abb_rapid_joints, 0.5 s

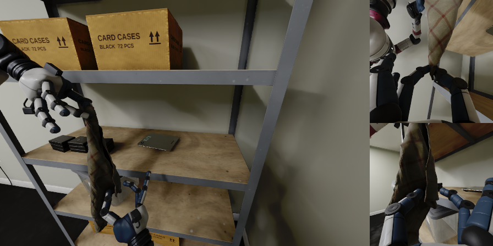R joints 53 -7 84 90 -79 45 26, 399 329 1000, 46 79 41, 86 -50 0, 34, tips 0 -26 145, 23 102 129, 0 25 147, -23 102 129. L joints 112 85 119 96 144 100 57, 402 370 1264, 14 -78 -61, 95 27 -14, 0, tips 0 8 145, 23 -78 145, 0 -6 148, -23 -77 145. Torso joints 184. Camera 180 28 1363, 88 28 -38, 30 -95 0
T_ROB_R: MoveAbsJ [52.8,-6.7,83.8,90.4,-79.3,45.0,25.8], vmax, fine, tool0;
T_ROB_R: g_MoveTo 33.6;
T_ROB_R: Set_thumb [0.0,-26.3,144.9];
T_ROB_R: Set_index [23.0,102.4,129.3];
T_ROB_R: Set_middle [0.0,25.0,146.5];
T_ROB_R: Set_ring [-23.0,102.4,129.3];
T_ROB_L: MoveAbsJ [111.6,85.0,119.0,96.3,144.2,99.7,56.6], vmax, fine, tool0;
T_ROB_L: g_MoveTo 0.0;
T_ROB_L: Set_thumb [0.0,7.6,144.5];
T_ROB_L: Set_index [23.0,-78.0,145.1];
T_ROB_L: Set_middle [0.0,-5.7,148.1];
T_ROB_L: Set_ring [-23.0,-77.4,145.0];
Set_torso [183.6];

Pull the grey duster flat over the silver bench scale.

T_ROB_R: g_MoveTo 17.6;
T_ROB_R: Set_thumb [0.0,-17.7,144.9];
T_ROB_R: Set_index [23.0,101.8,129.9];
T_ROB_R: Set_middle [0.0,16.4,146.5];
T_ROB_R: Set_ring [-23.0,101.8,129.9];
T_ROB_L: g_MoveTo 0.1;
T_ROB_L: Set_thumb [0.0,-21.2,125.9];
T_ROB_L: Set_index [23.0,-77.7,145.3];
T_ROB_L: Set_middle [0.0,38.9,112.9];
T_ROB_L: Set_ring [-23.0,-78.1,145.2];
